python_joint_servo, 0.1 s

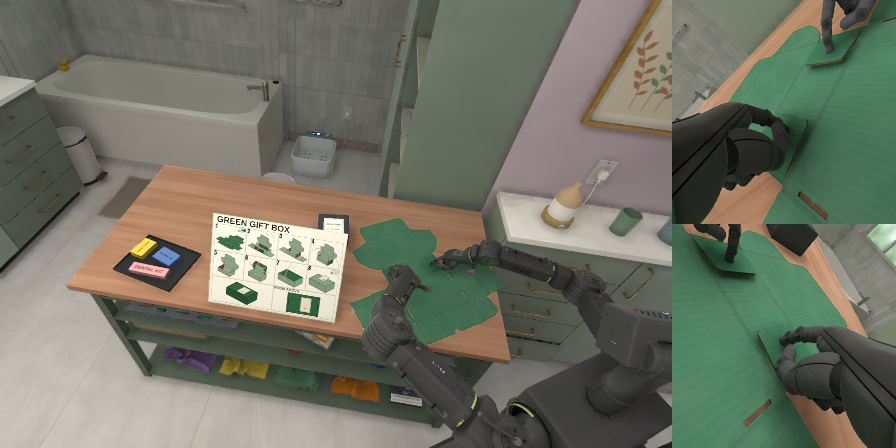R joints 72 37 -75 86 60 -57 27, 624 -115 13, 2 2 -100, 90 43 3, 0, tips 27 65 80, 32 95 100, 5 34 54, -8 31 50, -19 32 46. L joints 104 29 -123 87 75 -29 44, 625 86 17, 6 -4 -100, -88 48 -7, 0, tips 27 -65 79, 23 -84 105, 5 -34 54, -8 -32 49, -18 -31 46. Torso joints 610. Base. Camera 10 671 1074, 64 -32 -70, -38 -92 8
right.servo_j([1.265, 0.637, -1.317, 1.509, 1.049, -1.001, 0.464])
right.gripper.move(0.000)
right.move_thumb(0.027, 0.065, 0.080)
right.move_index(0.032, 0.095, 0.100)
right.move_middle(0.005, 0.034, 0.054)
right.move_ring(-0.008, 0.031, 0.050)
right.move_little(-0.019, 0.032, 0.046)
left.servo_j([1.811, 0.508, -2.148, 1.512, 1.314, -0.514, 0.762])
left.gripper.move(0.000)
left.move_thumb(0.027, -0.065, 0.079)
left.move_index(0.023, -0.084, 0.105)
left.move_middle(0.005, -0.034, 0.054)
left.move_ring(-0.008, -0.032, 0.049)
left.move_little(-0.018, -0.031, 0.046)
torso.move(0.610)
base.move(0.000, 0.000, 0.000)

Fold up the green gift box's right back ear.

right.servo_j([1.256, 0.623, -1.326, 1.487, 1.039, -0.995, 0.459])
right.move_thumb(0.028, 0.065, 0.080)
right.move_index(0.027, 0.088, 0.103)
right.move_middle(0.005, 0.033, 0.054)
right.move_little(-0.019, 0.031, 0.046)
left.servo_j([1.791, 0.474, -2.159, 1.468, 1.399, -0.535, 0.679])
left.move_thumb(0.027, -0.066, 0.079)
left.move_index(0.027, -0.076, 0.106)
left.move_middle(0.005, -0.033, 0.054)
torso.move(0.609)
